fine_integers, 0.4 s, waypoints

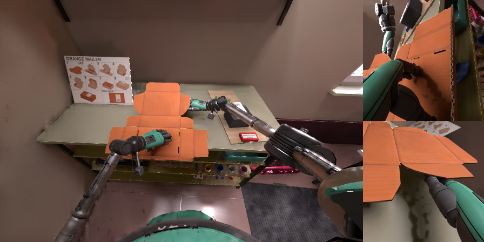R 648 -137 20, 22 30 -93, 55 75 37, 30, tips 55 104 74, 27 143 98, 4 154 102, -18 145 97, -40 123 85. L 451 58 15, 41 -5 -91, -32 93 -20, 96, tips 15 12 123, 21 -106 124, 4 -108 125, -13 -107 122, -28 -104 102. Base. Head -7 44. Camera 105 -9 549, 68 -9 -73, -12 -99 1
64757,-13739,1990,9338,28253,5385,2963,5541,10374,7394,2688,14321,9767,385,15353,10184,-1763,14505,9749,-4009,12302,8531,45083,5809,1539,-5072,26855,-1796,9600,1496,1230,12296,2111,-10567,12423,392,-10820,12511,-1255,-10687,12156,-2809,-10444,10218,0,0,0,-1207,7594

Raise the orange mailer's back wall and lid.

64746,-13459,2484,9328,28252,5414,3082,5821,10271,7411,2631,14362,9615,388,15355,10179,-1813,14498,9752,-4018,12258,8562,45762,5858,1521,-4313,27968,363,9600,1621,989,12415,2112,-10567,12423,238,-10585,12631,-1256,-10690,12155,-2809,-10443,10219,1,-13,-2,-1202,7593
